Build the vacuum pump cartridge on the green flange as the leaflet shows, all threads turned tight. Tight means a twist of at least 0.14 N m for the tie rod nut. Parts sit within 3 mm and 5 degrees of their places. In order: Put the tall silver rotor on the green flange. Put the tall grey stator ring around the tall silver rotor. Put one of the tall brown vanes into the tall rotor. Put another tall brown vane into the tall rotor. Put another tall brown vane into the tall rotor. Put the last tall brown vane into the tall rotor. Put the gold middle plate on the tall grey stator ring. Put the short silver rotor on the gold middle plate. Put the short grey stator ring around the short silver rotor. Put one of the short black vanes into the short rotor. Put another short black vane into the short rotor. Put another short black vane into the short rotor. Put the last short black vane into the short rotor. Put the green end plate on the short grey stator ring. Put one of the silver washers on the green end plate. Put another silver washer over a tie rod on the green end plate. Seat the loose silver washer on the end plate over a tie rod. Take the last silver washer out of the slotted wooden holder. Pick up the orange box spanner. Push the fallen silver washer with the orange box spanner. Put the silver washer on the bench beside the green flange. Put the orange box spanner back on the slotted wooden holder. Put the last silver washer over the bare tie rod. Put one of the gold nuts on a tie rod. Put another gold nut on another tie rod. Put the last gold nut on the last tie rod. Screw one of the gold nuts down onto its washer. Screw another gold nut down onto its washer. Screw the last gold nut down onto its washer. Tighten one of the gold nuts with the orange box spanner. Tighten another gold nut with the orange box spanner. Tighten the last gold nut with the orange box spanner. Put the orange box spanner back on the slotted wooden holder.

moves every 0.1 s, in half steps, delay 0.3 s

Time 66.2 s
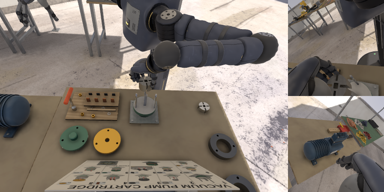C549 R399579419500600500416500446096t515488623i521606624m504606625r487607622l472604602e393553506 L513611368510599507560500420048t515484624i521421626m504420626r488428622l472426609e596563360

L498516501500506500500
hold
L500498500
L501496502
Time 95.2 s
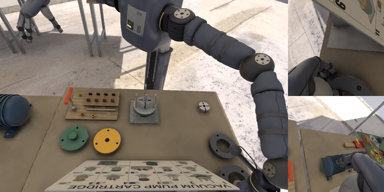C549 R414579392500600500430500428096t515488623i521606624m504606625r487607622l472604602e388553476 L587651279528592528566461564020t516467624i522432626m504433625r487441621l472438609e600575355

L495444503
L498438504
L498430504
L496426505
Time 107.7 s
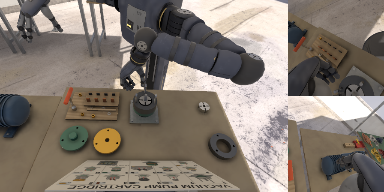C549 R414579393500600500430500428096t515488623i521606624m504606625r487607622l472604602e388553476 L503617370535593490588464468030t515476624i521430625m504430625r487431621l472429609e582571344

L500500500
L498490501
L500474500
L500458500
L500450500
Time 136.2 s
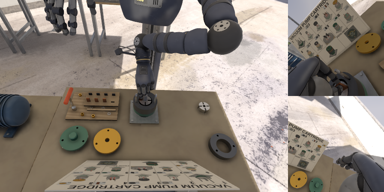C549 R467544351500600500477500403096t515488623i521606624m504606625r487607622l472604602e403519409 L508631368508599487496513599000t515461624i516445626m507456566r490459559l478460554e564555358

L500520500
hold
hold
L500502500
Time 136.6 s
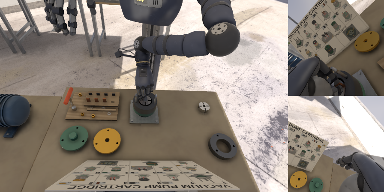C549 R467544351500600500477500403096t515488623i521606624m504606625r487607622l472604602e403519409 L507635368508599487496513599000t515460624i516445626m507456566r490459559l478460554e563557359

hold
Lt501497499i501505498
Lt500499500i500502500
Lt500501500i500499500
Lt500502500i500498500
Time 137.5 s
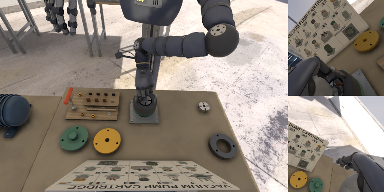C549 R467544351500600500477500403096t515488623i521606624m504606625r487607622l472604602e403519409 L507636368508599487496513599000t515461623i516442625m507456566r490459559l478460554e563558359

L501500502t500506501
L501490502
L500478500t500505501
L499466498t500501501m500500502r500500502l500500502
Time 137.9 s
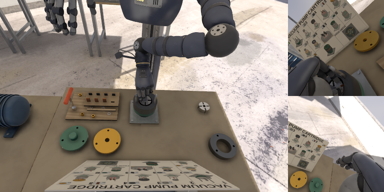C549 R467544351500600500477500403096t515488623i521606624m504606625r487607622l472604602e403519409 L507635368508599487496513599002t515464623i515439626m507456566r490459559l478460554e563558359

L500456500r500502503l500500503e501470494
L501448502m500500502r501502503e503464493
L500444500m500500502r500501503e505464494
L500450500m500500502r500500502l500500502
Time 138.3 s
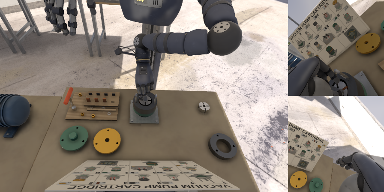C549 R467544351500600500477500403096t515488623i521606624m504606625r487607622l472604602e403519409 L508627368508599487496513599006t515468624i515439626m507456568r490460561l478460556e564553358

L500460500m500500502r500500502
L500478500m500500502r500500502
Lm500500502
Lm500500502r500499502l501501501
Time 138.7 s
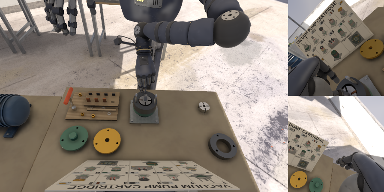C549 R467544351500600500477500403096t515488623i521606624m504606625r487607622l472604602e403519409 L507617368508599487496513599005t515468625i515439626m507456570r490461564l478460558e566547357

Lm499500502r500499501
L500500500m499500502
R503500501499500498500 Lm500500502
R507502503501500494500
R512504504501502487500e495502503
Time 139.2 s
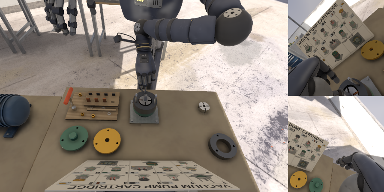C549 R468544351500600500477500403096t515488623i521606624m504606625r487607622l472604602e403519409 L507617368508599487496513599005t515468625i515439626m506456573r490460566l479461559e566547357

R518506505502504482500e493498507
R524506508503506476500e491500508
R533506509505506468500e490504510
R538504513506508462500e486506512
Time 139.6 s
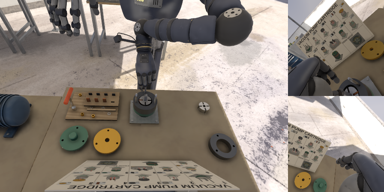C549 R470545351509600501475503403096t515488623i521606624m504606625r487607622l472604602e402519409 L508617368508599487496513599005t515468625i515439626m507456574r490460566l479461559e566546357

R543502517509512456500e486504515
R547498519513514448500e484502518
R551492521517518443500e481508518
R553484525522522437500e482506520
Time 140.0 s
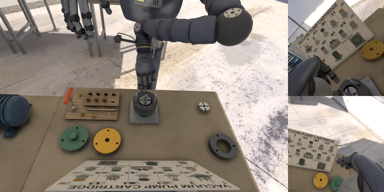C549 R480546354536593504471515405096t515488623i521606624m504606625r487607622l472604602e400520412 L508617368508599487496513599005t515468625i515439626m507456574r490460566l479461559e566547357

R553476529528524430500e480506523
R551464528533526427500e478508525
R545456527539530423500e479508526
R537446523549532419500e479512526
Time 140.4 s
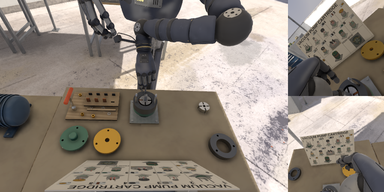C549 R493541360576565508471544415096t515488623i521606624m504606625r487607622l472604602e395521416 L507617368508599487496513599005t515468625i515439626m507456574r490460566l479461559e566546357

R527436518556532416500e479512529
R514428510561534412500e478510532
R499426503567536411500e476510536
R484426494575534408500e478512535
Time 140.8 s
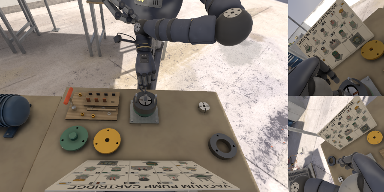C549 R502527365600507499493582444096t515488623i521606624m504606625r487607622l472604602e391523422 L507617368508599487496513599005t515468625i515439626m507456574r490460566l479461559e566547357

R467428486580532404500e479512536
R454438475582530403500e481514532
R480466470579520410500e498512501
R508486468575510415500
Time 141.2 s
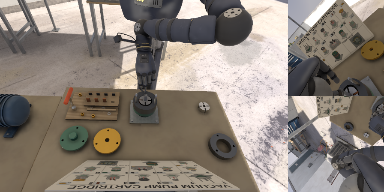C549 R498509362579453460547587490096t515488623i521606624m504606625r487607622l472604602e386525430 L508617368508599487496513599005t515468625i515439626m507456574r490460566l479461559e566546357

R510494469575510415500
R495504467576514417500e510512476
R480520467578516418500e507522478
R471538469578520423500e508516480
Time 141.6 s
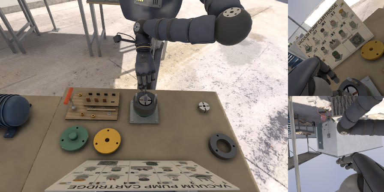C549 R494504352531454417594525521096t515488623i521606624m504606625r487607622l472604602e387525428 L508617368508599487496513599005t515468625i515439626m507456574r490460566l479461559e566546357

R466556472577524428500e506514484
R468574478576526434500e509512484
R471588486574530438500e510508483
R470596499571534444500e509512484
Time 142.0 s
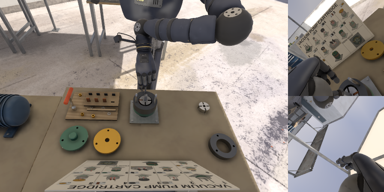C549 R488513346504494400594467506096t515488623i521606624m504606625r487607622l472604602e389529423 L507617368508599487496513599005t515468625i515439626m507456574r490460566l479461559e566546357

R469600511568536454500e507512486
R470600523563536462500e512508485
R469598533560538467500e510508486
R470594542554538473500e511508488
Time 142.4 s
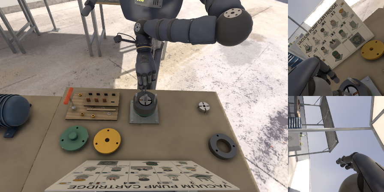C549 R480539346489555417565441452096t515488623i521606624m504606625r487607622l472604602e391532420 L508617368508599487496513599005t515468625i515439626m507456574r490460566l479461559e566546357

R472584548550538481500
R474574551546536486500
R474564554540534492500
R473556552535530495500
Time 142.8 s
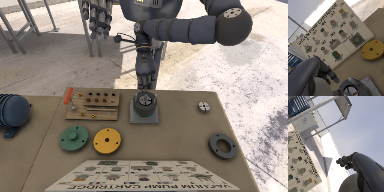C549 R473559355484582446539455420096t515488623i521606624m504606625r487607622l472604602e392534418 L507617368508599487496513599005t515468625i515439626m507456574r490460566l479461559e566547357

R476546550530526499500
R480536545526524502500
R483528538521520503500
R485522532517516503500
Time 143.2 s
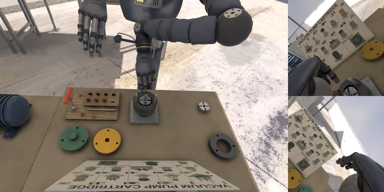C549 R468572368479594475516478404096t515488623i521606624m504606625r487607622l472604602e393536416 L507617368508599487496513599005t515468625i515439626m507456574r490460566l479461559e566547357

R486514526514512503500
R491510518508508502500
R495506511
R498502504503502501500
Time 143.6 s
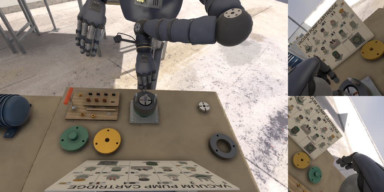C549 R464577377475596491503492400096t515488623i521606624m504606625r487607622l472604602e394537415 L508617368508599487496513599005t515468625i515439626m507456574r490460566l479461559e566547357

hold
R502498499
hold
hold
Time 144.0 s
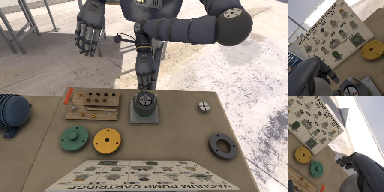C549 R463578378474596493501493400096t515488623i521606624m504606625r487607622l472604602e394537415 L507617368508599487496513599005t515468625i515439626m507456574r490460566l479461559e566547357

Ri499500500m500493500r500499500
Ri497500500m500467494r500480501l501492504
Ri495500500m501445473r501448487l503463506
Ri495500500m502450457r502438457l507439486
Rm502473461r502459447l506448460
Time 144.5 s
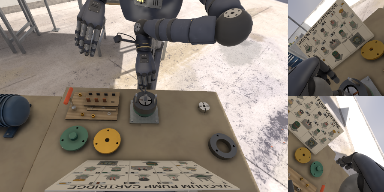C549 R463578378474596493502493400096t515488623i520606624m504594625r487601622l472603603e394537414 L507617368508599487496513599005t515468625i515439626m507456574r490460566l479461559e566547357

Rl504474456
Rm500497492r501499488l501496472
Rm500500495r501500498
Rr500500498l500501497
